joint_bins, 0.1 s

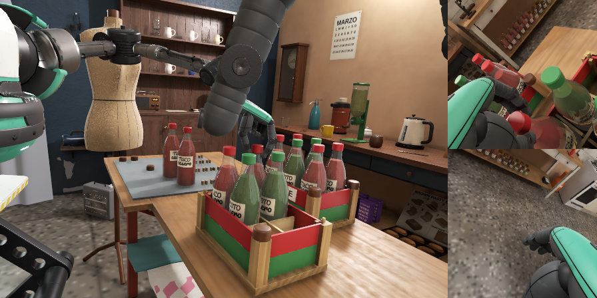R joints 69 118 -40 130 -87 73 -138, 355 -423 359, 0 1 -100, 94 -35 -1, 96, tips 15 -12 123, 21 106 124, 4 106 125, -13 107 122, -28 104 102. L joints 116 45 -113 105 68 -52 57, 567 122 216, 4 -1 -100, -98 22 -4, 20, tips 15 -29 124, 24 -63 125, 6 -65 126, -10 -43 56, -22 -42 51. Torso joints 265. Base. Camera 262 -520 368, 31 93 -21, 95 -31 6

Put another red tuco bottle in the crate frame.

128 128 128 128 128 128 128 255 128 128 128 128 128 128 128 128 128 128 128 128 128 128 128 129 128 127 128 128 129 128 18 127 137 131 129 124 130 128 122 130 128 128 128 128 128 128 128 128 128 128
